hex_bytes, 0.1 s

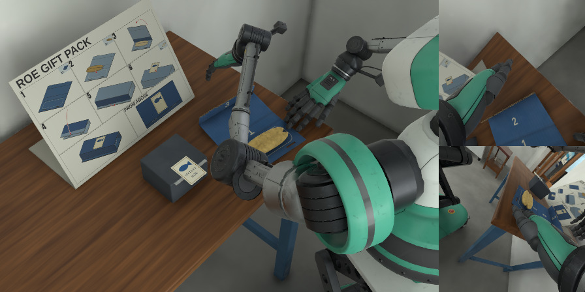R 263 1162 1060, -14 99 -8, -77 -15 -62, 30, tips 55 104 74, 27 142 99, 4 155 100, -17 145 98, -40 123 85. L 45 1072 1107, 11 98 -14, 63 -18 -76, 24, tips 58 -103 74, 27 -141 100, 4 -144 111, -17 -133 108, -39 -107 99. Base. Camera 1953, 0 77 64, 100 1 0

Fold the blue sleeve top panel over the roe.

800800800800800800D70800800800800800800800800800800800800800800800800800800800800800C6B8088178127F286D85180081680A7F27D47D58007E67EB800800800
